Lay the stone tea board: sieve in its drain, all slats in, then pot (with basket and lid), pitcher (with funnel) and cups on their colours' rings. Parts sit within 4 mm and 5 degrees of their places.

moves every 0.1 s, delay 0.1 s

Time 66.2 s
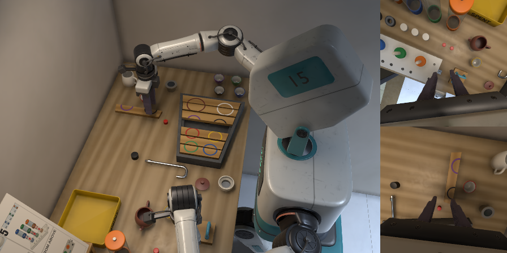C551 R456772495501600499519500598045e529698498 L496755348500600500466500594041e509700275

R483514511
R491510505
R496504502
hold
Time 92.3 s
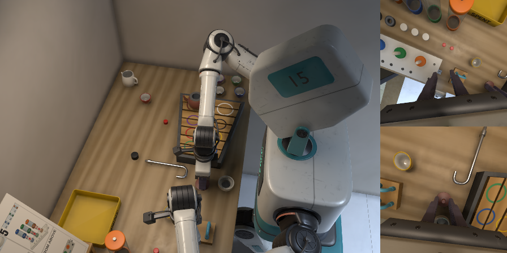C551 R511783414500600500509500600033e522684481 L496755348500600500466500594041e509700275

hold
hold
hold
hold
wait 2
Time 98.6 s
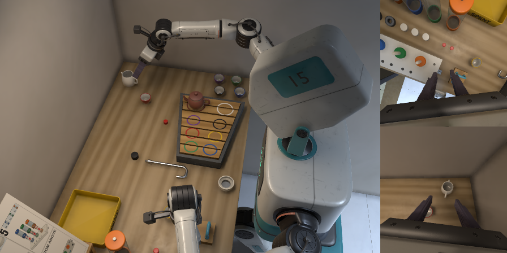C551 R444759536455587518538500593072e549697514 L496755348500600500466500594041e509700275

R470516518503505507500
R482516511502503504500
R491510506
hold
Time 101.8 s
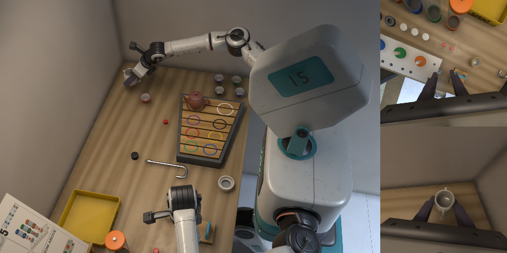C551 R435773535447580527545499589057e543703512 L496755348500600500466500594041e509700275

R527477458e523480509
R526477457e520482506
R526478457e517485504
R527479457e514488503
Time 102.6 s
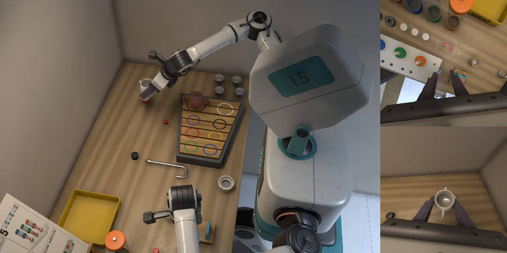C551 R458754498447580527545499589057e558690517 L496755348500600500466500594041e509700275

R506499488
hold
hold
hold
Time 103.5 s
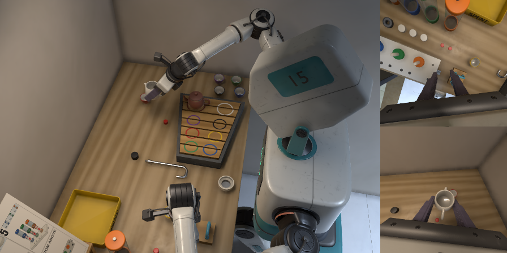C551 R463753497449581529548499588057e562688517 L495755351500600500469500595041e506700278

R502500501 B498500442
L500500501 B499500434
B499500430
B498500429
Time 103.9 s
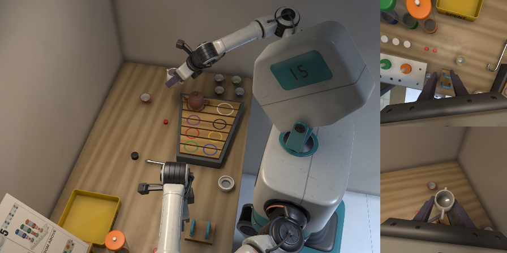C551 R486754517454581537562499578057e586688519 L491755367500600500485500599041e489700293

B498500431
B499500437
B499500445
B499500456
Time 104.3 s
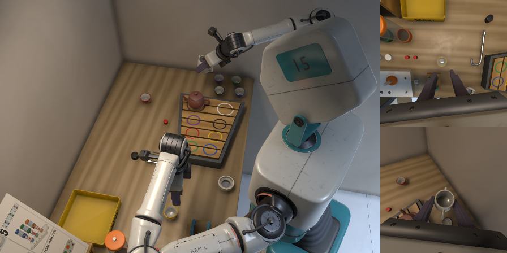C551 R516754536463581546577500564057e615688516 L489755388500600500507500600041e472700316

B499500468
L500500499 B499500482
R498500500
R498499499 L499500499
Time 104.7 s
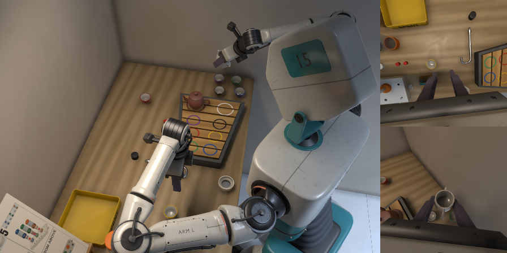C551 R533754542468581549583500555057e629688513 L491755398500600500517500599041e466700328

hold
R500500500
hold
hold
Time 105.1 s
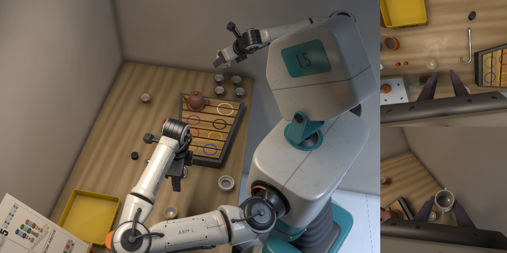C551 R532753542468581549583499555057e628688513 L490755398500600500517500599041e466700328

R500502492500498500500
R501504483500494500500
R501506472500488500500
R501509463500483500500
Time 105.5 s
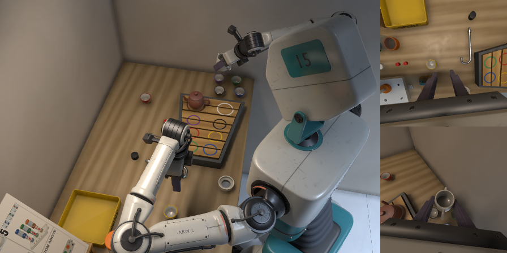C551 R532755535463581546578499563057e631690513 L490755398500600500517500599041e466701328

R501511456500478500500
R500512453499474500500
R501512453499473500500e520510498
R501512453499473500500e516509498
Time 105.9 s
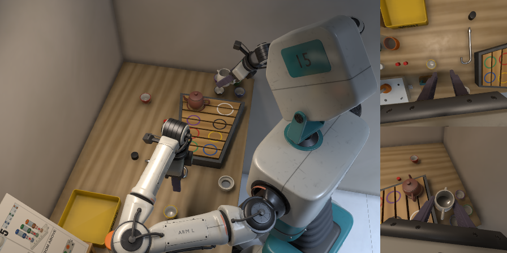C551 R532760517451581532554499584057e637694513 L490755398500600500517500599041e466701328

R502513455499477500500e511508499
R502514459499481500500e504508500
R502513470500487500500e502512502
R501511482500493500500
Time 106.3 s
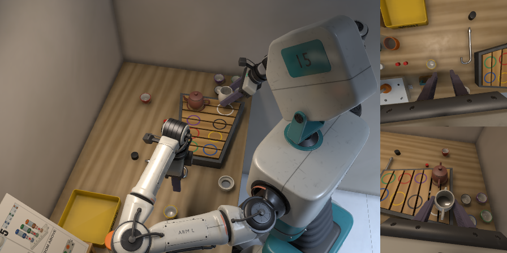C551 R533766498443581514523500597057e642697512 L490755398500600500517500599041e466701328

R501507492
R500503497
hold
hold
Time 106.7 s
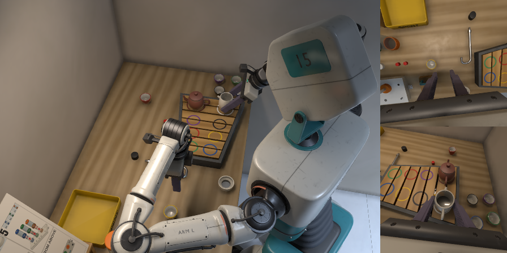C551 R533768495442581512520500598057e641700513 L490755398500600500517500599041e466700328

hold
R500503500
R500507500
R500509500
R499507500
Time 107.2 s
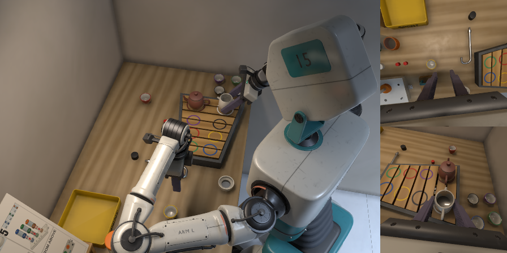C551 R533770495443581512520500598057e641700513 L490755398500600500517500599041e466700328

hold
R500501500500500500510
hold
hold
hold
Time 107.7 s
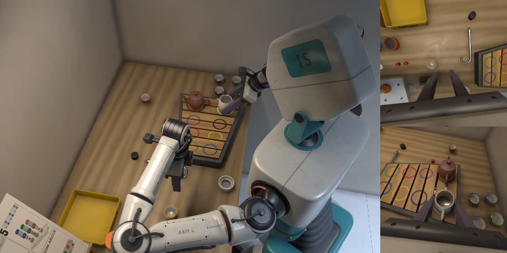C551 R533772495442581512520500598057e640701513 L490755398500600500517500599041e466700328

hold
hold
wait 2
R500491500 L492500507
R500481500 L482500515
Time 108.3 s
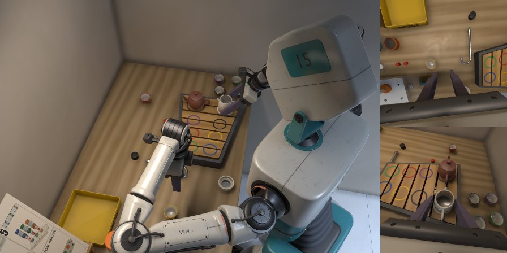C551 R533772495443581512520500598067e640701513 L490755398500600500517500599041e466700328

R500468499 L474500522
R500459496500500499500e503484496 L470500526
R499466480499501496500e486474498 L474500522
R498479462498501493500e469467499 L483500514
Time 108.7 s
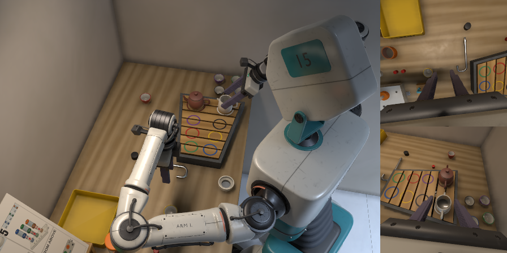C551 R533759494443581512520500598067e642697512 L480755407500600500517500599041e465701335

R498493452498502491500 L491500507
R499503448498503490500
R499508447497503489500
R499511447497502488500
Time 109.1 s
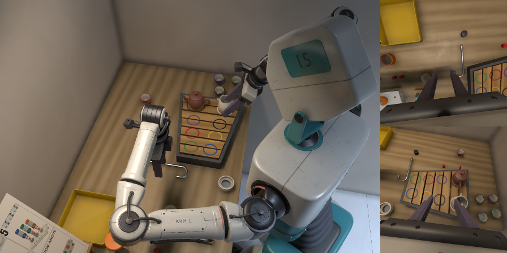C551 R532754475454588511523500597067e623682511 L475755411500600500517500599041e464701338

R499513447496502487500e438477478
R500513447496503487500
R500513448496503488500
R500515448495503488500
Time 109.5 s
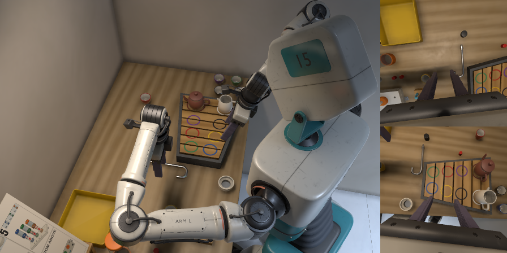C551 R532759451473596509528499596067e595671501 L475755411500600500517500599041e464701338

R499516448495503488500
R499517448496502489500
R499518450496502491500
R499520456497502493500
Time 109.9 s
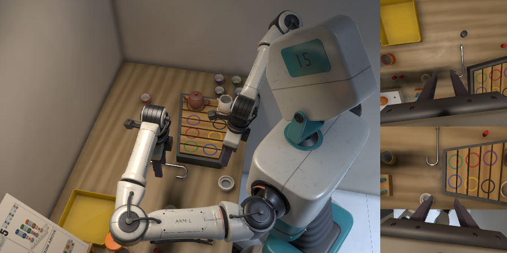C551 R532766428491600504532499595067e572673487 L475755411500600500517500599041e464701338

R499520469497501495500
R499517482498500497500
R499510492
R500504497
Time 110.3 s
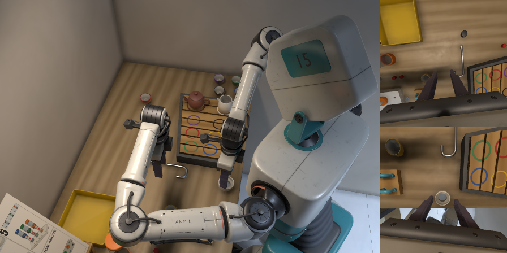C551 R531775413500600500534500594067e560679477 L475755411500600500517500599041e464701338

hold
hold
hold
R501508501
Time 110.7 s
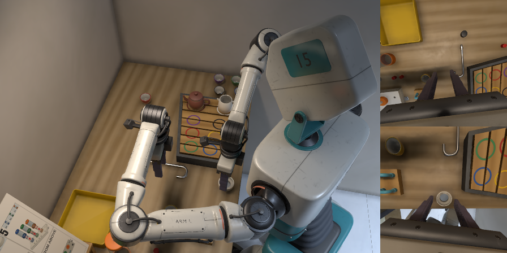C551 R531776413500600500534500594067e559679476 L475755411500600500517500599041e464701338

R502517501
R501517500e496504497
R501513500
R500507500
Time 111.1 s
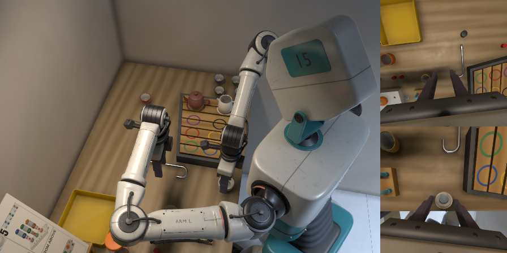C551 R532782413500600500534500594067e558681476 L475755411500600500517500599041e464701338

R500503500
hold
hold
R500500500500500500483
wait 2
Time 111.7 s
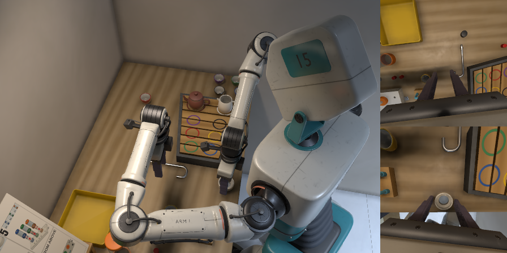C551 R532783413500600500534500594067e557682475 L475755411500600500517500599041e464701338

hold
hold
hold
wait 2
R500492501
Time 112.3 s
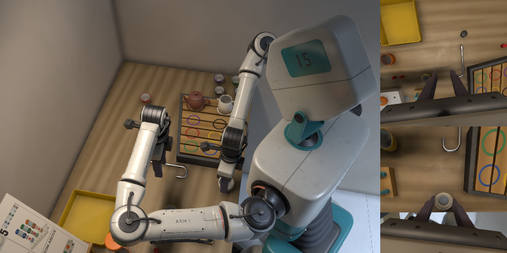C551 R532783413500600500534500594055e557682475 L475755411500600500517500599041e464701338

R500484504
R500477514
R501472525
R501472534
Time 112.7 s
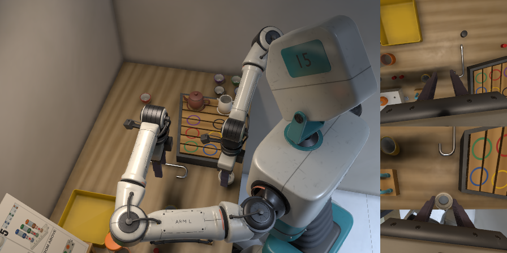C551 R532775417499600500534500594055e561679478 L475755411500600500517500599041e464701338

R501476540500501499500
R502478543
R502480545
R502482546
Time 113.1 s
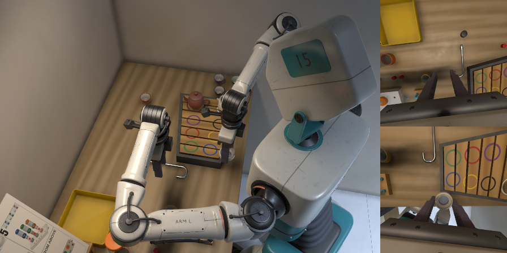C551 R533764435500600499535501594055e574676492 L475755411500600500517500599041e464701338

R501483546
R501484546501501500500
R501484546
R501485546
